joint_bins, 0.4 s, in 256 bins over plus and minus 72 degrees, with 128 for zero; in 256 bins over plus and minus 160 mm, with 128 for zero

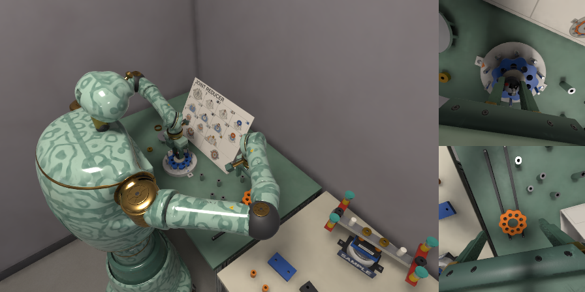R joints 107 54 -101 112 -118 102 -154, 446 -251 163, 0 0 -100, 0 100 0, 110. L joints 88 38 -100 127 105 -99 131, 349 127 65, 0 0 -100, 18 -98 0, 31. Torso joints 336. Base. Camera -17 -697 1002, 42 57 -71, 80 -59 0

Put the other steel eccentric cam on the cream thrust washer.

128 128 128 128 128 128 128 255 125 128 127 127 124 129 127 0 128 128 128 128
